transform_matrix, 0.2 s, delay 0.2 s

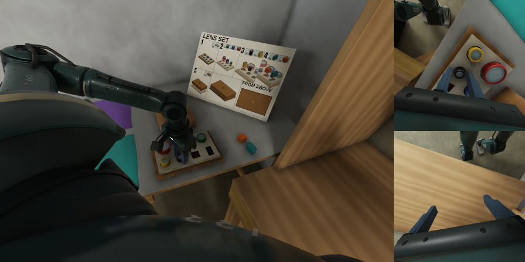R 297 -251 1071, 0 -1 -100, 0 100 -1, 110. L 313 324 894, -1 0 -100, 11 99 0, 35. Base. Head 41 46. Camera 90 53 1370, 52 46 -72, 66 -75 0
right matrix: -1.000 0.001 -0.002 0.297 0.001 1.000 -0.008 -0.251 0.002 -0.008 -1.000 1.071; gripper: 0.110
left matrix: -0.994 0.107 -0.012 0.313 0.107 0.994 -0.001 0.324 0.011 -0.002 -1.000 0.894; gripper: 0.035
base: 0.000 0.000 0.000
head: 0.723 0.798

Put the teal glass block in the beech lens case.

left matrix: -0.992 0.124 -0.009 0.324 0.124 0.992 -0.001 0.316 0.009 -0.003 -1.000 0.923; gripper: 0.038
